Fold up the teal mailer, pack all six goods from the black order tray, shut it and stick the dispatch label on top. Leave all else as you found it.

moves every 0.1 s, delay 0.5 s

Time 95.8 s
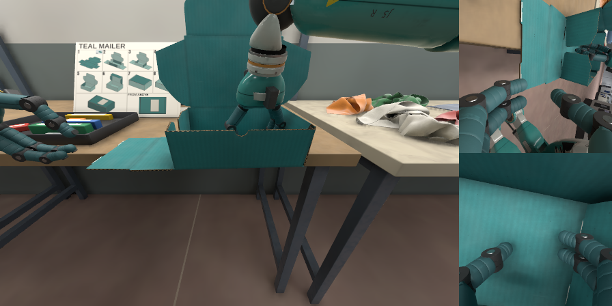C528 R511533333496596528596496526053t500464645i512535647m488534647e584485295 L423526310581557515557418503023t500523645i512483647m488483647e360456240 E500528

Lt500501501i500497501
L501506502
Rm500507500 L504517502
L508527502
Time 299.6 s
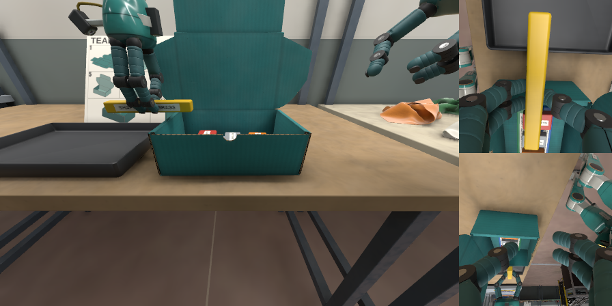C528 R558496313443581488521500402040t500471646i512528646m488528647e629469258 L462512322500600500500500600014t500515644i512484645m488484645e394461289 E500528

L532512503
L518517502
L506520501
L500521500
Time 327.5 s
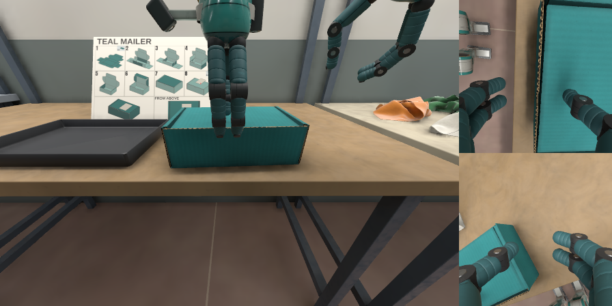C528 R549496330485588545583536457039t500472645i512528646m488528646e623453266 L493511308502600507494493600066t500541646i512458647m488458647e418434294 E500528

R475501496504510526500t500500501 L450489494498501488500t500496501i500505500m500505500
R477501495504509523500 L450491494498501488500t500491500i500511500m500511500
R482502496502507518500 L450492494499502488500t500492498i500507499m500507499
R488500499501504512500 L452491494499502488500t500498500i500502500m500502500
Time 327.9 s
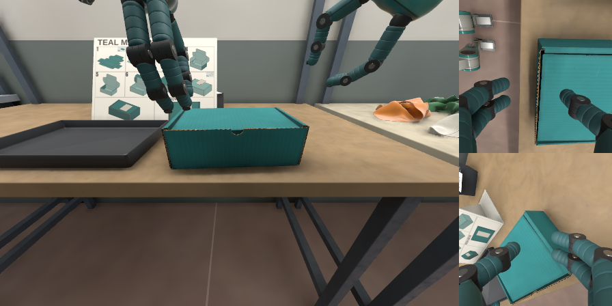C528 R539496328462576553559564450036t500473645i512527646m488527646e626454261 L476505306518598506495495600056t500537645i512463646m488463647e396435284 E500528

R495500500501502506500t500500499 L453491494499502488500t500496500i500504500m500505500
R499500500 L459493495499502490500
L468495496499502492500
L480497497499501495500t500496500i500504500m500505500
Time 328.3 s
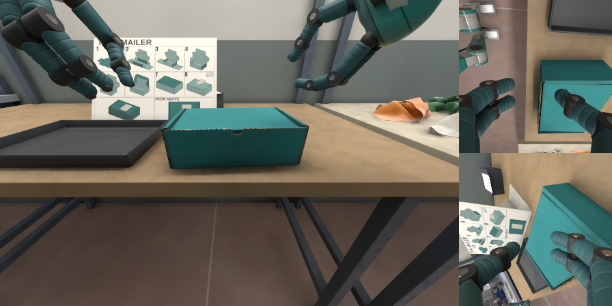C528 R527496327445554564521583448035t500473646i512526647m488525646e628465260 L453500302539592503496498600040t500528645i512471646m488472647e369439254 E500528

L492499499t500496500i500504500m500505500
L498500500i500504500
Lt500499500i500501500m500501500
Lt500491497i500507498m500507498
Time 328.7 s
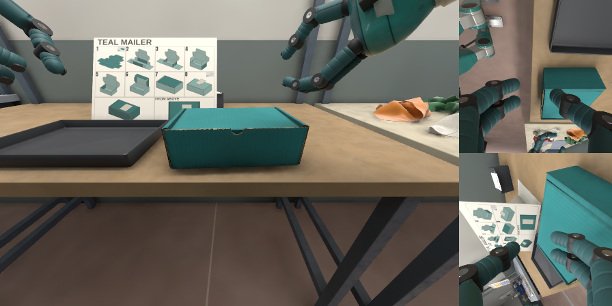C528 R525496326442548566512585448035t500473645i512526647m488525646e628468260 L435496300555584501498499600031t500524645i512476646m488477646e362440236 E500528

Lt500498500i500502500m500502500 B503499502
Lt500492497i500507498m500507498 B513495507
Lt500504502i500499501m500497501 B526489514
Lm500497501 B539484522
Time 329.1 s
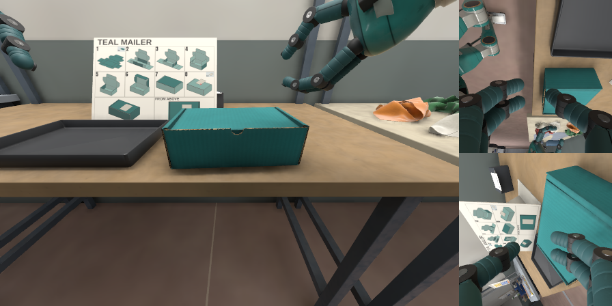C528 R525496326442548566512585448035t500473645i512526647m488525646e628468260 L431495299557582501499500600023t500520645i512479646m488481646e362440234 E500528

B548480527
B552479528
B550480527
B541483523
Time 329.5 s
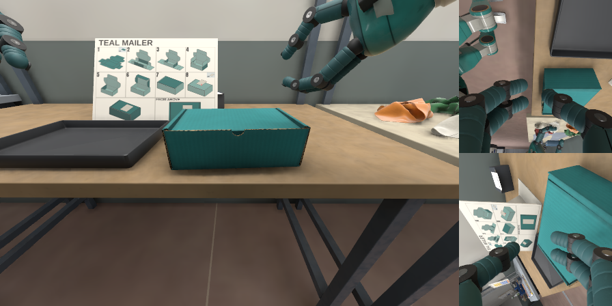C528 R525496326442548566513585449035t500473645i512526647m488525646e628468261 L431495299557582501499499600014t500516644i512483646m488485646e362440235 E500528

B530488517
B516494509
hold
hold
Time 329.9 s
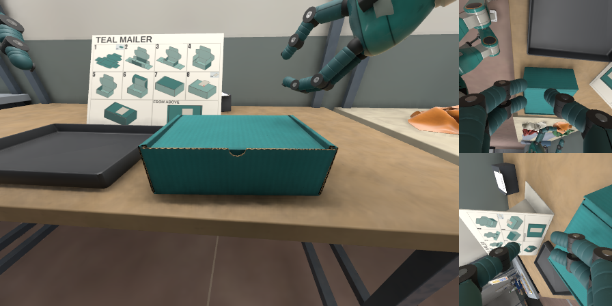C528 R525496326442549566512585448035t500473645i512526647m488525646e628468260 L431495299557582501499500600019t500519645i512482646m488482647e362440234 E500528

hold
hold
hold
hold
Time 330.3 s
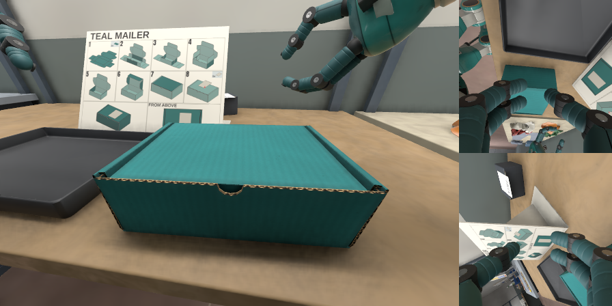C529 R525497327442549565512585448035t500473645i512526647m488525646e628468259 L431495299557582500499500600020t500519646i512482646m488482647e362440234 E500528

hold
R498502513
R496505528
R494507539
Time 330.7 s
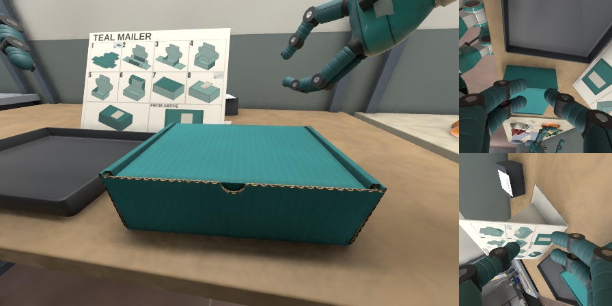C528 R525496326442549566512585448035t500473645i512526647m488525646e628468260 L431495299557582501499500600020t500519646i512482646m488482647e362440234 E500528

R494508546e483509524
R493509550e480507526
R492509550
R488510549
